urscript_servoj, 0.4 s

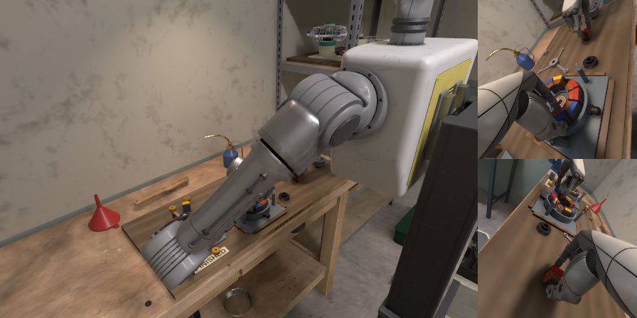R joints 61 67 -117 106 -18 4 71, 457 -232 56, 0 0 -100, 25 97 0, 23, tips 14 23 134, 16 78 135, 7 47 80, -11 43 71. L joints 22 47 -69 129 13 -59 40, 425 90 79, -1 0 -100, -70 71 0, 11, tips 15 -32 134, 17 -69 135, 7 -48 68, -12 -47 60. Torso joints 933. Base. Camera -173 654 709, 67 -58 -47, -67 -74 -4
servoj([1.0701, 1.1765, -2.0351, 1.8482, -0.3137, 0.0752, 1.2434]) # right
rq_move(199) # right
set_thumb([0.014, 0.023, 0.134]) # right
set_index([0.016, 0.078, 0.135]) # right
set_middle([0.007, 0.047, 0.080]) # right
set_ring([-0.011, 0.043, 0.071]) # right
servoj([0.3811, 0.8153, -1.1975, 2.2517, 0.2297, -1.0361, 0.6996]) # left
rq_move(229) # left
set_thumb([0.015, -0.032, 0.134]) # left
set_index([0.017, -0.069, 0.135]) # left
set_middle([0.007, -0.048, 0.068]) # left
set_ring([-0.012, -0.047, 0.060]) # left
set_torso([0.933])
set_base([0.000, 0.000, 0.0000])

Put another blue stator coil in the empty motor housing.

servoj([1.0718, 1.1747, -2.0357, 1.8467, -0.3126, 0.0755, 1.2445]) # right
set_index([0.017, 0.078, 0.135]) # right
set_ring([-0.011, 0.044, 0.071]) # right
servoj([0.3686, 0.8097, -1.1997, 2.2306, 0.2170, -1.0158, 0.6936]) # left
rq_move(255) # left
set_thumb([0.015, -0.045, 0.130]) # left
set_index([0.019, -0.056, 0.131]) # left
set_ring([-0.011, -0.046, 0.060]) # left
set_base([0.000, 0.000, 0.0002])
